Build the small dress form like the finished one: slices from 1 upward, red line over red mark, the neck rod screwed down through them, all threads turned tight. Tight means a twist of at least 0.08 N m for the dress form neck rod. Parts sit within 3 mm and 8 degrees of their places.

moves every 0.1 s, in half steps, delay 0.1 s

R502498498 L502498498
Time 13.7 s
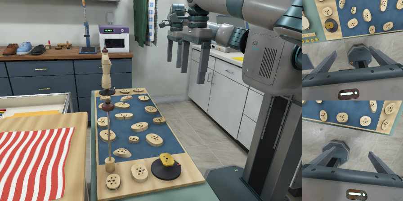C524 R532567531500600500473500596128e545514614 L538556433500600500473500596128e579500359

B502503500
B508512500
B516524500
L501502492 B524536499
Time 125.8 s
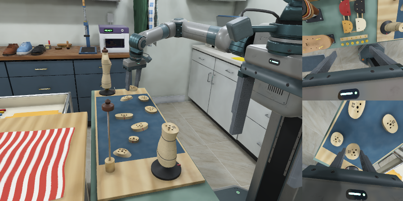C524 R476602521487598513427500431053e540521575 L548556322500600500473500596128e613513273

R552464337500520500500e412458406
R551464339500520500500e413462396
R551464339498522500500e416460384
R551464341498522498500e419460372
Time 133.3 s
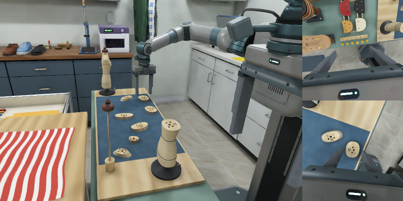C524 R491616537501600500591500541074e557527586 L548556322500600500473500596128e613512273

hold
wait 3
R502496496
hold
hold
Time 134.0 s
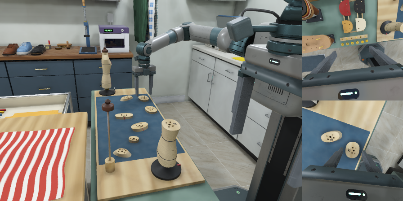C524 R491617537500600500591500541074e557527586 L548556322500600500473500596128e613512273

hold
R500510498
R500524498
R502534500500498502500
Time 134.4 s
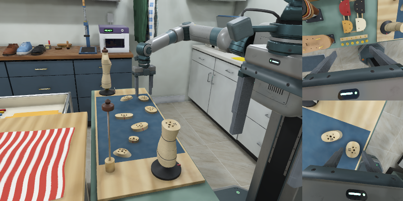C524 R491618536500600500591500541074e556528586 L549556322500600500473500596128e613512273

R502532500
R502524500
R502516500500500500500
R502510500
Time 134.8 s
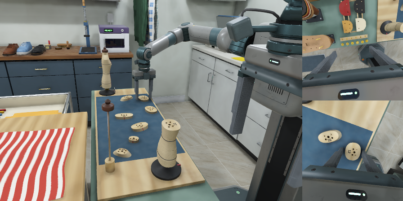C524 R491623536500600500591500542074e556528586 L548556322500600500473500596128e613512273

hold
hold
hold
R502498500500500500479
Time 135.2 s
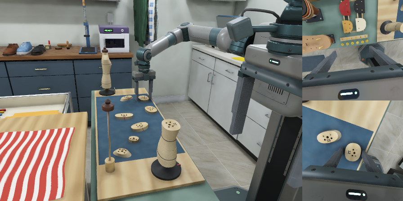C524 R491624536500600500591500541074e555529585 L548556322500600500473500596128e613512273

hold
hold
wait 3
R505460492500496500500
R506422478500492500500
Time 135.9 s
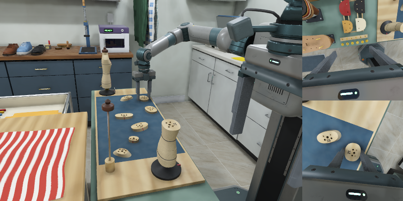C524 R491624536500600500591500541058e555528586 L549556322500600500473500596128e613513273

R510386449500474500500
R516380419500456500500
R522390389500438500500
R525408369500428500500
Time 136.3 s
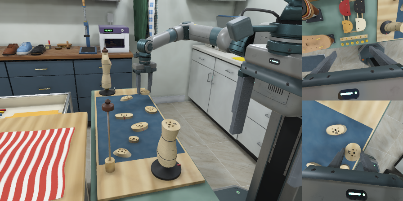C524 R492609530500600500585500552058e555526585 L549555322500600500473500596128e613512273

R528430358500420500500e420448442
R529444352500414500500
R529456350500408498500
R529462350498402498500
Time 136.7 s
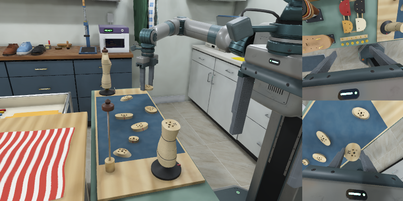C524 R496595507499600501554500584058e543518577 L548556322500600500473500596128e613512273

R529468352498400498500e407454399
R528468354498398500500e413452394
R528468354498396500500
R528466354498396500500
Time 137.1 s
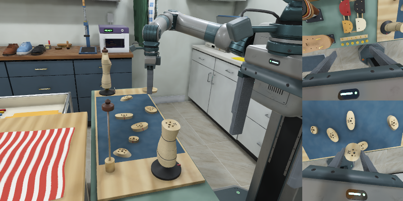C524 R501589478500600501490499599058e524508556 L548556322500600500473500596128e613512273

R528468354498396500500
R528468356498398500500
R528468356498398500500e440476359
R528466354498400500500e448476354
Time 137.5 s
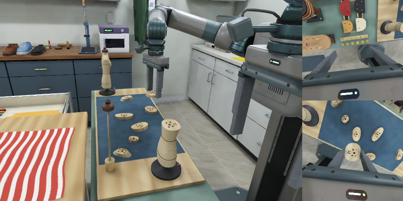C524 R505584456500600500440500580058e514504539 L549556322500600500473500596128e613512273

R529466352498402500500e456476351
R529468350498406500500
R529468348498410500500
R529470346498416500500
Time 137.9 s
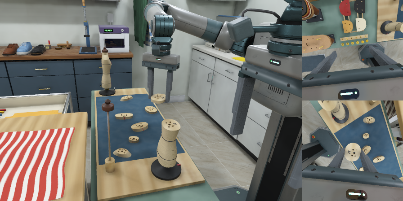C524 R510578427501600500404500527058e505499508 L549556322500600500473500596128e613512273

R529474342498426500500e491496339
R529480344498436502500
R528496364498454502500
R522508391498472502500
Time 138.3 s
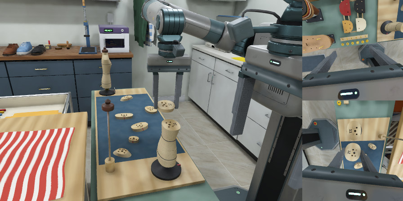C524 R515574400501600501401501484058e504499481 L549556322500600500473500596128e613512273

R513518433
R506520466498496500500
hold
R502508500
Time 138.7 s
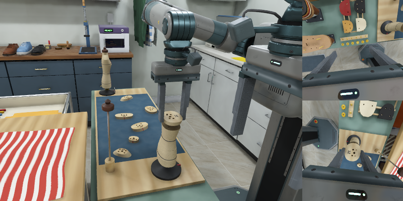C524 R517576388500600500403501475058e505501472 L549556321500600500473500596128e613512273

hold
hold
hold
hold
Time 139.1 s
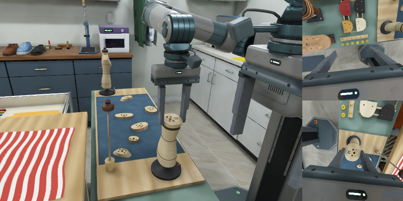C524 R517578388501600500403501475058e505502472 L549556322500600500473500596128e613512273

hold
R502498506
R502498506
R502498506
hold
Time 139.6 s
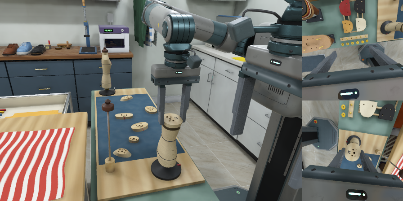C524 R517578388501600500403501475058e505502472 L549556322500600500473500596128e613512273

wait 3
R500502502500500502500
R500506502
R502508502
R502508502
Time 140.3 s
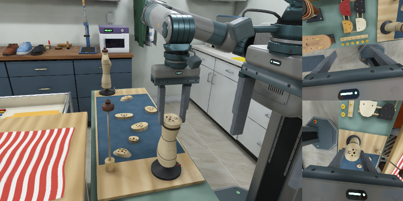C524 R517579388500600500403500475058e505503472 L549556322500600500473500596128e613512273

R502508502
hold
hold
R502500504
